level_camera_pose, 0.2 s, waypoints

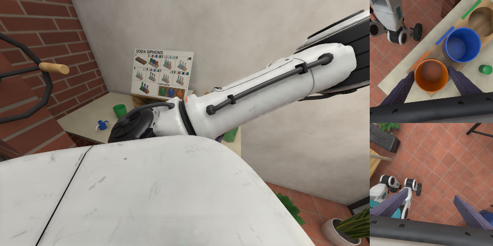R 257 234 -395, 0 100 0, 19 0 -98, 128. L 96 462 401, -14 99 -9, -57 -1 82, 94. Base. Head 79 38. Camera 532, 0 62 78, 100 0 0
R564558151500600500519500402128 L524615350486599491443499582094 B500500500 E500500

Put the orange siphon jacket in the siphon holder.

L524615350486598490443500582094
